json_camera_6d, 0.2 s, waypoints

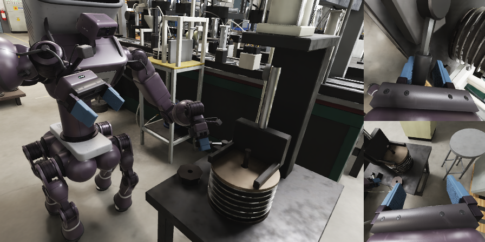R -183 -26 528, 73 68 2, -33 38 -86, 93. L 96 116 972, 23 97 -12, 14 -15 -98, 43. Camera 573, 6 -90 -43
{"right": {"position": [-0.183, -0.026, 0.528], "rotation": [0.591, -0.627, -0.508, -0.333, 0.384, -0.861], "gripper": 0.093}, "left": {"position": [0.096, 0.116, 0.972], "rotation": [0.963, -0.212, 0.167, 0.136, -0.151, -0.979], "gripper": 0.043}}

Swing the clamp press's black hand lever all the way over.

{"right": {"position": [-0.183, -0.024, 0.527], "rotation": [0.590, -0.626, -0.510, -0.334, 0.386, -0.860], "gripper": 0.093}, "left": {"position": [0.092, 0.095, 0.978], "rotation": [0.961, -0.219, 0.167, 0.130, -0.175, -0.976], "gripper": 0.083}}
